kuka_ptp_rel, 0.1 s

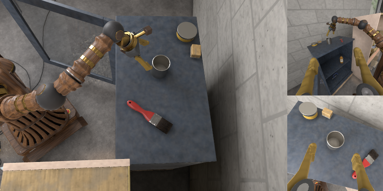R joints 141 36 45 58 -78 -76 -136, 618 -456 666, 49 -34 -80, -56 -83 0, 100. L joints 148 64 60 117 -1 -30 130, 401 109 726, 25 -96 -12, -95 -27 14, 100. Torso joints 306. Camera 262 -775 1492, 27 22 -94, 76 -64 7

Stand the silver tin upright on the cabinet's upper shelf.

R: PTP_REL {A1 -0.36, A2 -0.05, A3 0.00, A4 -0.29, A5 0.00, A6 0.26, A7 -0.11}
